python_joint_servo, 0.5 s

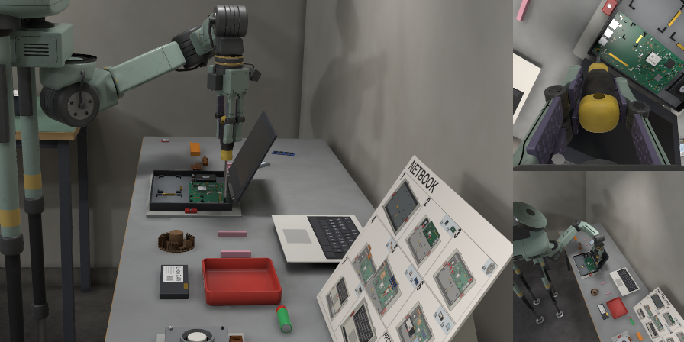R joints -35 107 67 112 -115 -103 63, 594 -172 188, 0 -1 -100, -55 84 -1, 31. Torso joints 599. Base. Camera 486 -1881 592, 10 96 -28, 99 -9 4
arm.servo_j([-0.615, 1.861, 1.167, 1.961, -2.006, -1.803, 1.102])
arm.gripper.move(0.031)
torso.move(0.599)
base.move(0.000, 0.000, 0.000)

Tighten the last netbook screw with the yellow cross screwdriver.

arm.servo_j([-0.605, 1.850, 1.172, 1.955, -1.997, -1.813, 2.217])
arm.gripper.move(0.021)
torso.move(0.600)
